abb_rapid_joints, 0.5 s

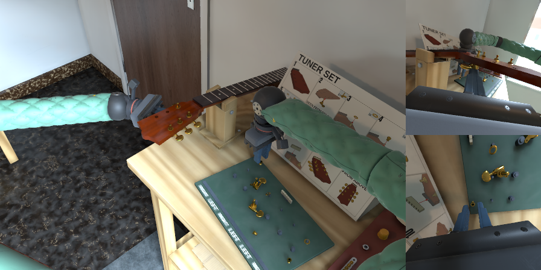R joints 103 33 -106 96 -80 79 -4, 819 -99 865, 0 0 -100, -90 44 1, 21. L joints 81 59 -92 105 16 44 -112, 762 154 973, 6 -98 17, -100 -6 0, 0. Torso joints 517. Base. Camera 73 -295 1719, 62 33 -71, 46 -89 -1
T_ROB_R: MoveAbsJ [102.7,33.3,-106.5,95.6,-80.3,79.4,-3.7], vmax, fine, tool0;
T_ROB_R: g_MoveTo 20.5;
T_ROB_L: MoveAbsJ [80.7,59.4,-91.5,105.0,15.6,44.0,-112.4], vmax, fine, tool0;
T_ROB_L: g_MoveTo 0.0;
Set_torso [517.3];
Set_base [0.0,0.0,0.0];

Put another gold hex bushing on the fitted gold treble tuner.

T_ROB_R: MoveAbsJ [101.4,33.4,-106.4,95.6,-81.5,78.8,-26.8], vmax, fine, tool0;
T_ROB_L: MoveAbsJ [80.1,59.3,-91.0,105.0,16.3,44.3,-113.0], vmax, fine, tool0;
